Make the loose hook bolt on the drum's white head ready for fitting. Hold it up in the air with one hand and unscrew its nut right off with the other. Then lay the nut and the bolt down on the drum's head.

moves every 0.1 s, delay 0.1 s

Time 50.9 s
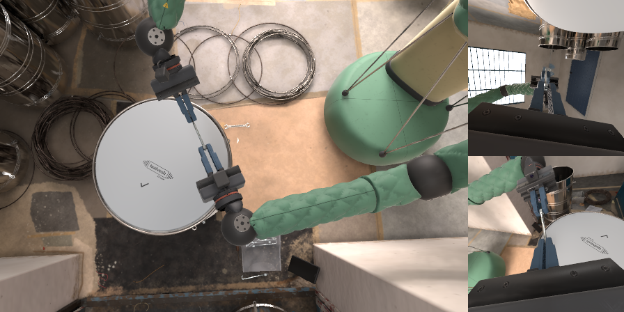C581 R475696301536553423409500458002e507624451 L483694284458516589410507457011e629696266

L502498500523491450500
L501498500523491450500
L501498500524491450500
L502498500524491450500
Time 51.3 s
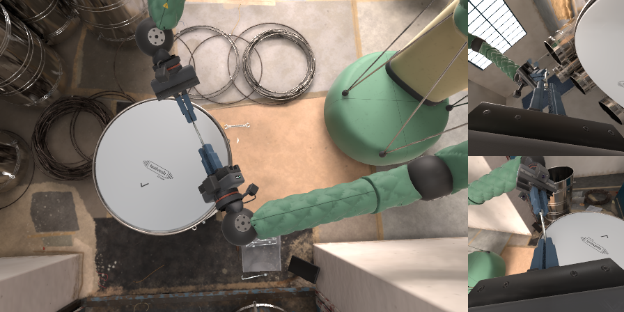C581 R475696301536553423409500458002e507624451 L483694284458516589451578462011e629696266

L502498500523491451500
L502498500523491450500e494494498
L501498500524491451500
L501498500524491451500
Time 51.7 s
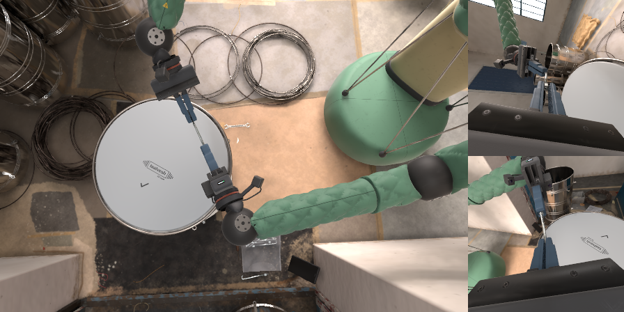C581 R475696301536553423409500458002e507624451 L483694284458517589514598488011e629696266

L502498500524491450500
L502498500523491451500
L502498500523491450500e495494497
L501498500524491450500
